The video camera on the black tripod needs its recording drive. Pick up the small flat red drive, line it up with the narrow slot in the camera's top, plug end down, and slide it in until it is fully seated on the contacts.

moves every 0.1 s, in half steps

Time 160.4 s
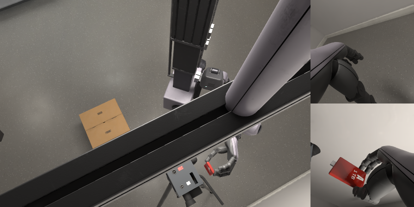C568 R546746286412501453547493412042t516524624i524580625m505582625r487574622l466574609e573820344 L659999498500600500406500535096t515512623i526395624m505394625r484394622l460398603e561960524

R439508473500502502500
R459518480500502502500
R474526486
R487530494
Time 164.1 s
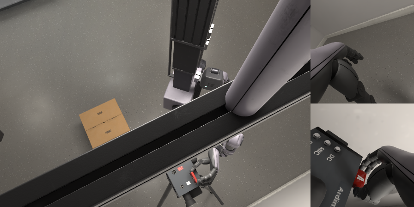C568 R537776281411501455545495411042t515524624i524580625m505582625r487574622l466574609e587849326 L659999498500600500406500535096t515512623i526395624m505394625r484394622l460398603e561960524

hold
hold
R500504500
R500502500t504527491i499483497m499488497
R500502500t501509498i500494499m500496499
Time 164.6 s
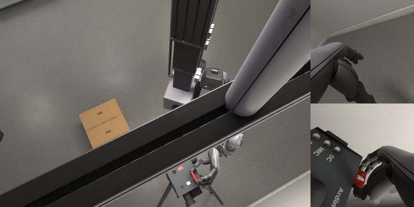C568 R537776281411501455545494411042t515524624i524581625m505582625r487574622l466574609e587849326 L659999498500600500406500535096t515512623i526395624m505394625r484394622l460398603e561960524

Rt500499500i500501500m500501500
Rr500501500l500501500
Ri500501500m500501500r500502500l500502500
Rt500500499m500501500
Rt500498500i500503500m500503500r500504500l499504500
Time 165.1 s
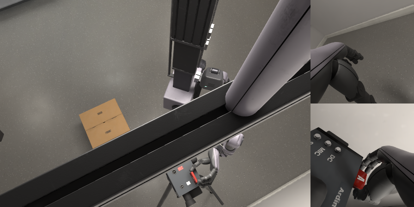C568 R537777281411501455545495411047t514521623i524583625m505584625r487576622l466576609e586849326 L659999498500600500406500535096t515512623i526395624m505394625r484394622l460398603e561960524

Rt501492500i501507500m500506500r499508500l499506500
Rt501488500
Rt501490501i500502500l499505500
R504498501t500495501i500498500m500500501
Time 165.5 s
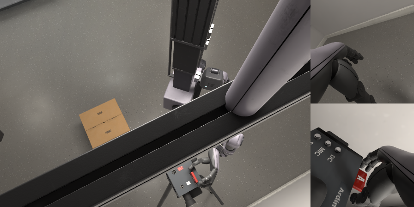C568 R537777281411501455545495411064t515510624i524588625m505590625r486584622l464583609e586849326 L659999498500600500406500535096t515512623i526395624m505394625r484394622l460398603e561960524

R519496509i500497500m500498501
R536492518t500496500i500502500m500502500r500504500l499504500
R556486529t500495500i500504500m500504500r499506500l499504500
R570478535t500495500i500503500m500503500
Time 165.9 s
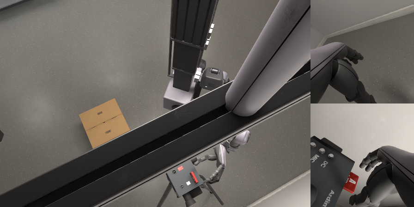C568 R546774285411501455545495411070t515506625i524590625m505592625r486588622l463588609e589848331 L659999498500600500406500535096t515512623i526395624m505394625r484394622l460398603e561960524

R575472538m500500499l500502500
R571470537i500499500m500498500
R558476529m500498500
R541482520
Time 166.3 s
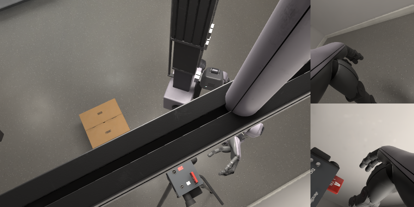C568 R559769292411501455545495411070t515504625i524589625m505590625r485589622l463588609e593844340 L659999498500600500406500535096t515512623i526395624m505394625r484394622l460398603e561960524

R523490512
hold
hold
hold
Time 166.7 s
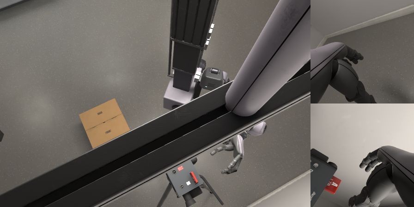C568 R561768293411501455545495411070t515504625i524589625m505590625r485589622l463588609e593843342 L659999498500600500406500535096t515512623i526395624m505394625r484394622l460398603e561960524

hold
hold
hold
hold
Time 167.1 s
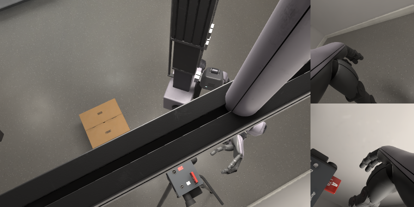C568 R561768293411501455545495411070t515504625i524589625m505590625r485589622l463588609e593843342 L659999498500600500406500535096t515512623i526395624m505394625r484394622l460398603e561960524

hold
hold
hold
hold
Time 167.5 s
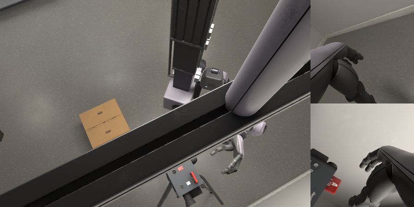C568 R561768293411501455545495411070t515504625i524589625m505590625r485589622l463588609e593843342 L659999498500600500406500535096t515512623i526395624m505394625r484394622l460398603e561960524

done
